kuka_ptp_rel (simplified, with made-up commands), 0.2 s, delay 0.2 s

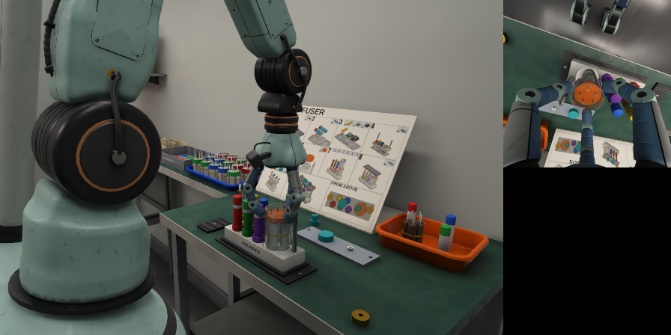R joints -1 0 138 0 32 -76, 283 4 114, 0 0 -100, 23 97 0, 53, tips 0 -34 146, 30 17 146, -30 17 146. Torso joints 232. Base. Camera -169 -441 360, 63 73 -25, 76 -65 0

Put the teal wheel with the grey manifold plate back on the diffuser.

PTP_REL {A1 -0.01, A2 -1.55, A3 -0.43, A4 -0.02, A5 1.95, A6 0.04}
GRIP(57.8)
